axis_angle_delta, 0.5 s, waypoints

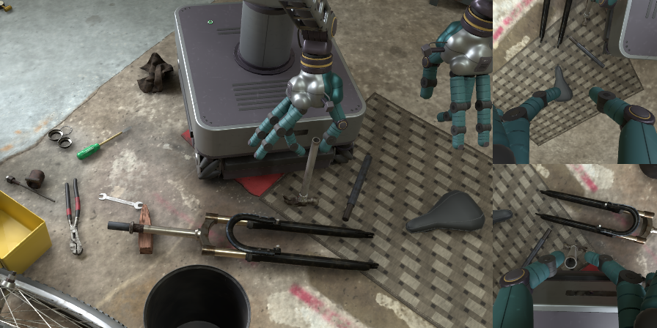R 420 46 282, 33 2 -94, 1 -100 -1, 42, tips 0 -37 232, 37 163 207, 0 33 234, -37 164 207. L 468 343 462, 1 -9 -100, -100 -6 0, 60, tips 0 46 232, 37 -164 206, 0 -43 235, -37 -164 207. Camera 1372 -420 1402, -62 18 -76, 20 98 7

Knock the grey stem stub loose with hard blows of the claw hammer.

right position: 0.0 0.0 1.7; gripper: 5.6; thumb: 0.0 -0.8 0.0; index: 0.0 0.0 0.0; middle: 0.0 0.9 0.0; ring: 0.0 0.0 0.0
left position: 0.0 0.0 0.0; gripper: 6.0; thumb: 0.0 0.0 0.0; index: 0.0 0.0 0.1; middle: 0.0 0.0 0.0
